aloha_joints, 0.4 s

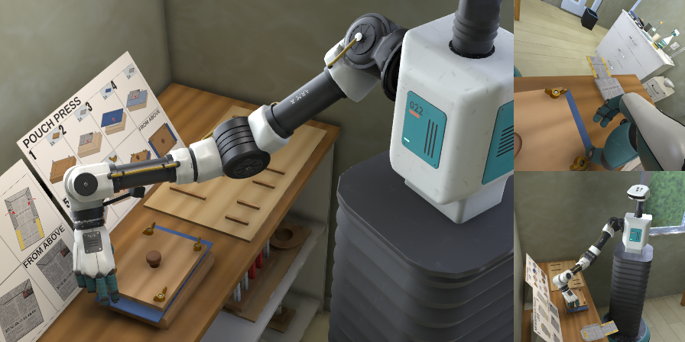R joints 37 25 54 57 -89 -84, 517 -359 867, 0 0 -100, 35 94 0, 37, tips 15 21 124, 24 73 125, 6 73 125, -10 40 66, -22 39 60. Torso joints 442. Base. Camera 819 659 2001, -42 -65 -63, -83 55 -1
[0.641, 0.444, 0.940, 0.994, -1.554, -1.462, 0.39, 0.015, 0.021, 0.124, 0.024, 0.073, 0.125, 0.006, 0.073, 0.125, -0.010, 0.040, 0.066, -0.022, 0.039, 0.060, 0.442, 0.000, 0.000, 0.000]

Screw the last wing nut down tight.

[0.745, 0.455, 0.749, 0.974, -1.535, -1.566, 0.41, 0.012, 0.018, 0.124, 0.024, 0.074, 0.125, 0.006, 0.073, 0.125, -0.010, 0.040, 0.066, -0.021, 0.039, 0.060, 0.442, 0.000, 0.000, 0.000]
